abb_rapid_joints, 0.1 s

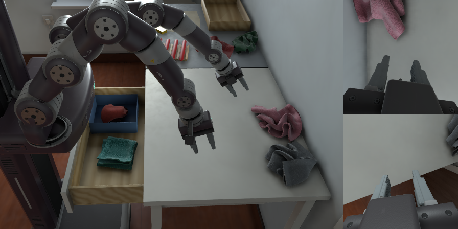R joints 1 38 -5 115 1 13 -92, 523 -195 276, 33 0 -94, 94 0 33, 45. L joints -3 62 10 59 -8 14 -80, 721 164 214, 58 0 -81, -81 -1 -58, 44. Torso joints 675. Base. Camera 377 -855 1015, 5 74 -67, 100 -4 2
T_ROB_R: MoveAbsJ [0.9,37.6,-5.2,114.9,0.9,13.1,-91.8], vmax, fine, tool0;
T_ROB_R: g_MoveTo 44.9;
T_ROB_L: MoveAbsJ [-2.8,61.9,9.5,59.2,-7.9,13.7,-79.5], vmax, fine, tool0;
T_ROB_L: g_MoveTo 44.1;
Set_torso [675.1];
Set_base [0.0,0.0,0.0];

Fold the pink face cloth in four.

T_ROB_L: MoveAbsJ [-2.2,63.6,8.6,58.3,3.5,12.7,-93.7], vmax, fine, tool0;
T_ROB_L: g_MoveTo 40.1;
Set_base [-0.2,0.2,0.0];
